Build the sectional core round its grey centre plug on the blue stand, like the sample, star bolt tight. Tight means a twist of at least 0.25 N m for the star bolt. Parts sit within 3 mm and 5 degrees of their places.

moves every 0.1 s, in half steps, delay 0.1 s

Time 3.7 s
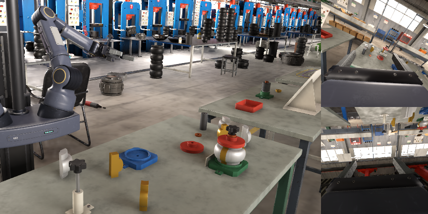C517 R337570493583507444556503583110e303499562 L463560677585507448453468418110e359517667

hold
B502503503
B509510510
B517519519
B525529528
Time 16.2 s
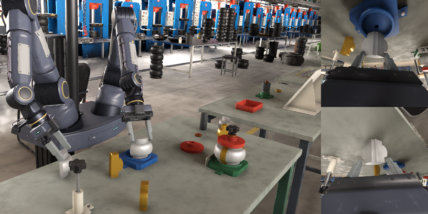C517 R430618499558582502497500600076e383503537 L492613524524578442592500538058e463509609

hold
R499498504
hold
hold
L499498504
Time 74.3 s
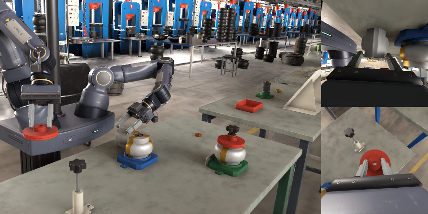C517 R418588478514578439403500478039e352501548 L469618563435554447563500423072e512569670

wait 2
L498478502502496498500
L500458500505488493478
L504462499515468485500
L509478498522452480500
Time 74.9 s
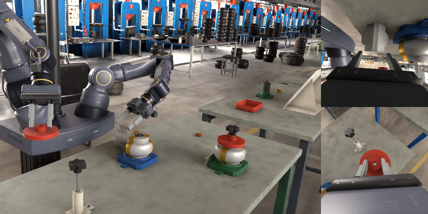C517 R418588478514578439403500478039e352501548 L470612563444560443571501430072e508557672

L509484498529442479500
L508486500532442480500
L508486502534442484500
L509484504535442486500e383372432
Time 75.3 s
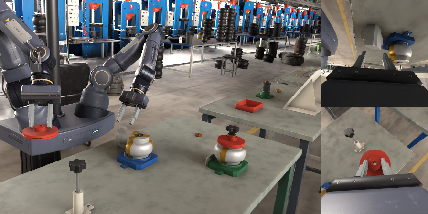C517 R418588478514578439403500478039e352501548 L472610562474577442592501460050e495529666

L509480506534442490500e400410440
L507480507536442495500e428444449
L503480507535442499500
L500482508536440503500
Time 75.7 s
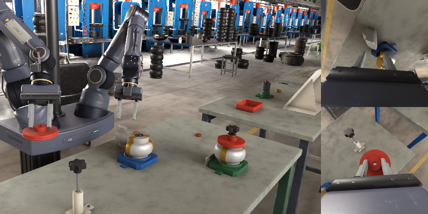C517 R418588478514578439403500478039e352501548 L474606563500591459600500502050e474508653

L497482507537440507500
L493484507537442511500
L487486504534442515500
L483492503529446516500
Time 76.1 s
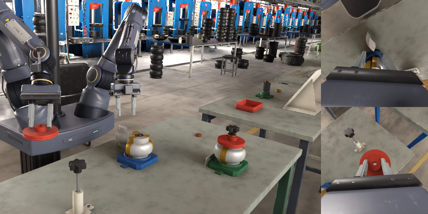C517 R418588478514578439403500478039e352501548 L473603564507599486590500544050e474507642

L487510504522462512500
L493526503511480508500
L498524502503492505500
L498510502
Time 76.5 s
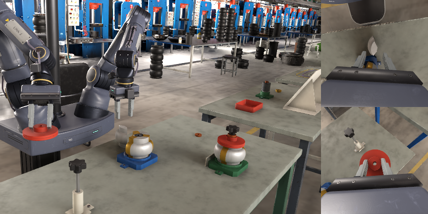C517 R418588478514578439403500478039e352501548 L471606564500600501577500564050e478509632

hold
hold
L500518502
L497536504
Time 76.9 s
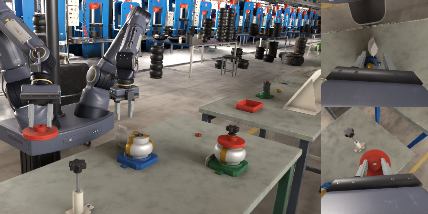C517 R418588478514578439403500478039e352501548 L471607564500600500577500564050e478510632

L497546504500502500500
L498540502
L498528502
L498518502
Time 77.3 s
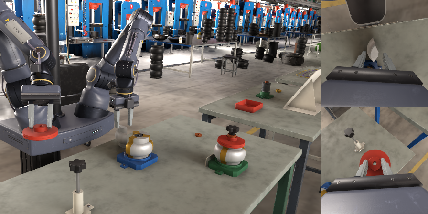C517 R418588478514578439403500478039e352501548 L471615564499600501577500564050e481512628

hold
hold
hold
L499498504498502500463
hold
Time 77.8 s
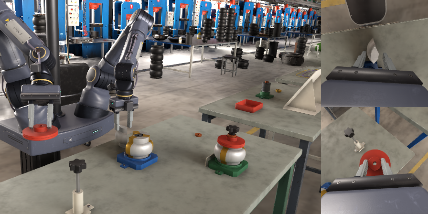C517 R418588478514578439403500478039e352501548 L470617564500600500577500564050e481512627

L500498502500500500500
hold
hold
L500500502
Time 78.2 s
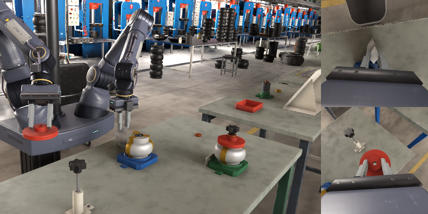C517 R418588478514578439403500478039e352501548 L470617564500600500577500563024e481512627

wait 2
L498476500500508500500
L497452495500518500500e496494520
L489438471500534500500e501500506
L482440448500550500500e509508477
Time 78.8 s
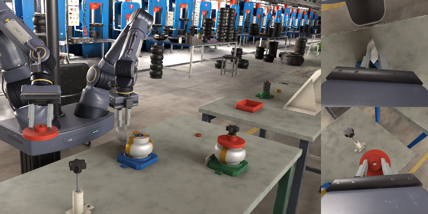C517 R418588478514578439403500478039e352501548 L470611563500600501583500556024e481512629

L474456424500560500500
L474478411498564500500
L487494408498562500500
L505500409498560500500
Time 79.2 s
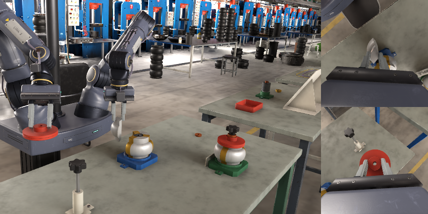C517 R418588478514578439403500478039e352501548 L466604546500600501599500515024e484518615

L537508438500544500500
L559510469498526500500
L559508489498512500500
L545506497
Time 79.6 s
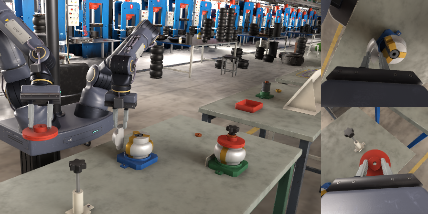C517 R418588477514578439403500478039e352501548 L472606535500600501599500488024e488524608

L522502500
L508498502
hold
hold
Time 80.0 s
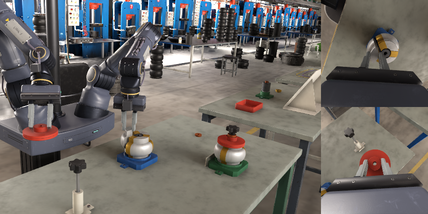C517 R418588478514578439403500478039e352501548 L479607534500600501599500486024e490525608

L502500502
L506502503500498502500
L507506503
L506506503
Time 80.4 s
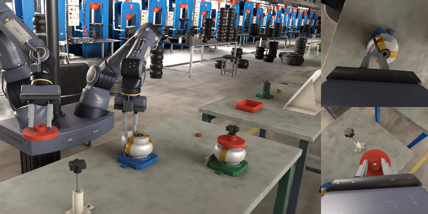C517 R418588478514578439403500478039e352501548 L480608534499600500599501487024e490526608

L502504502
L500502502
L500502502e506508499
L500502502
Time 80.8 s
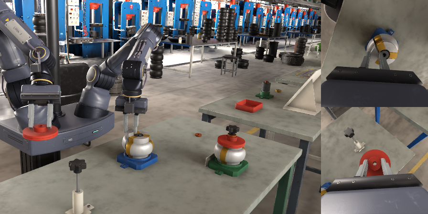C517 R418588478514578439403500478039e352501548 L480609534499600500599501487024e491526608

hold
L500500502498500500510
hold
L499498504
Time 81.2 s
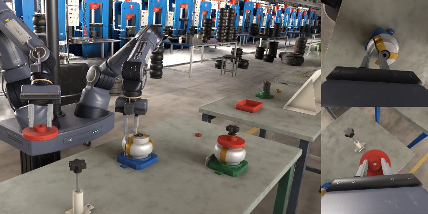C517 R418588478514578439403500478039e352501548 L480610534499600500599501487024e491527608

hold
hold
hold
hold
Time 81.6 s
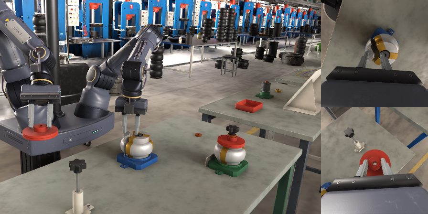C517 R418588478514578439403500478039e352501548 L480610534499600500599501487034e491527608

hold
hold
hold
L501500504
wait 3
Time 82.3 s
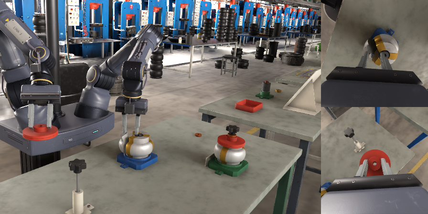C517 R418588478514578439403500478039e352501548 L480610534499600500599501487034e491527608

L502502502
hold
L506502501
L508502502
L508504502
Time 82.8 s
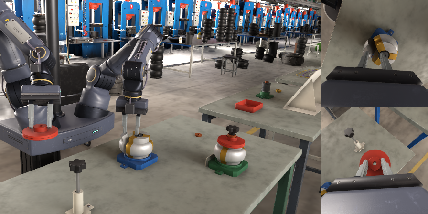C517 R418588478514578439403500478039e352501548 L481610534499600500599501487034e492527608

L508504502
L508504502
L510504502
L510504502
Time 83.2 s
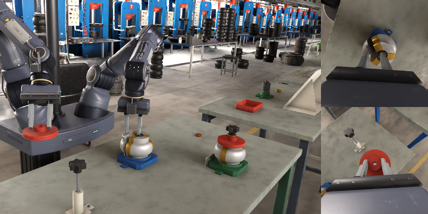C517 R418588478514578439403500478039e352501548 L483610534499600500599501487034e492528608

L508504502
L508504502
L506504503
L504504503
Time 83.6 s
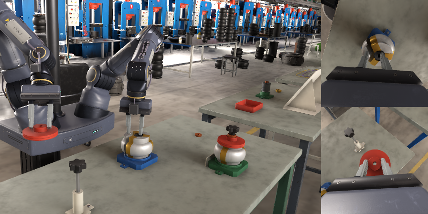C517 R418588478514578439403500478039e352501548 L485610534499600500599501487034e493528609

hold
hold
hold
L502504502
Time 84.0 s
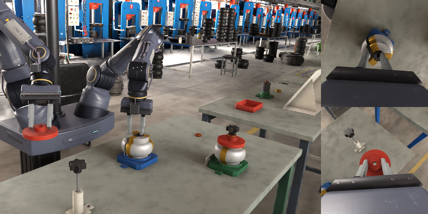C517 R418588478514578439403500478039e352501548 L485610534499600500599501487034e493528609

hold
L504504503
L504502503500500498493
hold
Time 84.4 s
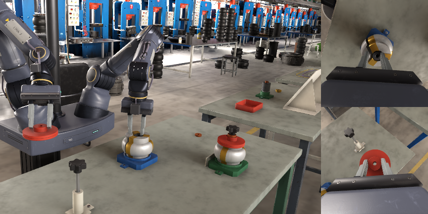C517 R418588478514578439403500478039e352501548 L486610534499600500599501487034e493528609

L500502502
hold
hold
hold
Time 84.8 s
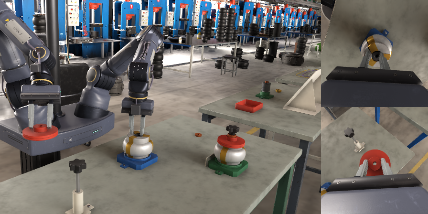C517 R418588478514578439403500478039e352501548 L486610534500600500599500487027e493528609

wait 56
R517480516500492500500 L504474509502504500500
R539470532500482500500 L516452523506512499528
R571478555498468500500 L544462555513528496500
R596498572498458500500 L569492587522542494500
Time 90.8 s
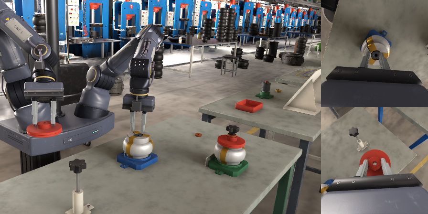C517 R422585480518578440404500472039e351501549 L488606536500600502599500483027e492527611

R610512583500452500500 L584514602524550490500e521502547
R612516585500450500500 L590522605525552489500e521502551
R610516585500450500500 L588524605523552486500e514498552
R610518585500450498500 L588522603521552484500e506494552
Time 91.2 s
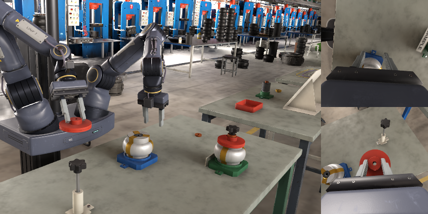C517 R443587496536578449419500442039e355502538 L504607555509598517587500451055e496526621

R608520584500450498500 L589522599520552481500e501490555
R606520584500452500500 L589520597518552479500e497488556
R607522586500450500500 L591520597517552477500e494486562
R602524583500452500500 L589520595515550476500e489488565
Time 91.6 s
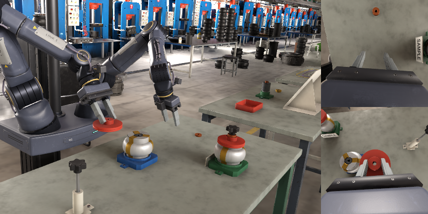C517 R470592516553578468448500414039e375509515 L526613579533592524559500419055e495523636

R591524575500456498500 L589522595513552476500
R577524564500462498500 L588522593509552473500
R549526542498476500500 L576522578507546477500
R521528518498490500500 L562526559504536480500
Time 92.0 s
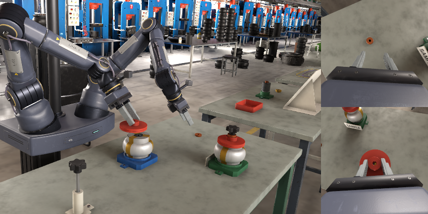C517 R488599531561578485476500403039e392517508 L545618599556582514525500403055e492521650

R503518505 L542530535502522488500
L522530514
L507518503500502498500
hold
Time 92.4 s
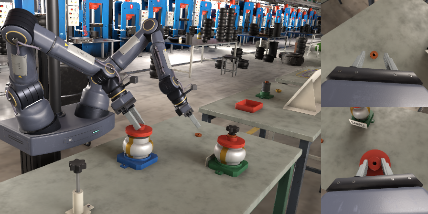C517 R490602533561578486478500402039e395518507 L553624605562578507511500401055e494523652

hold
hold
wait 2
R496496499 L496496499
R496496497 L496496497
